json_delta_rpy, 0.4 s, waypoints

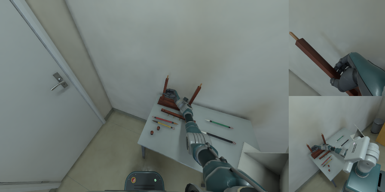R 709 -177 132, 39 92 -9, 92 -38 13, 16, tips 16 29 125, 21 60 125, 4 59 125, -13 57 121, -27 56 109. Base. Camera 131 -3 744, 66 1 -76, 1 -100 0

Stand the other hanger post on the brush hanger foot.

{"arm": {"position": {"x": -0.5, "y": -0.1, "z": -1.3}, "rotation": {"roll": -0.1, "pitch": 0.1, "yaw": 0.0}, "grip": 0.21, "thumb": {"thumb_x": -0.6, "thumb_y": -2.9, "thumb_z": 0.4}, "index": {"index_x": 0.0, "index_y": 3.4, "index_z": 0.3}, "middle": {"middle_x": -0.3, "middle_y": 3.1, "middle_z": 0.2}, "ring": {"ring_x": 0.0, "ring_y": 3.4, "ring_z": 0.0}, "little": {"little_x": 0.0, "little_y": 3.5, "little_z": 0.0}}}
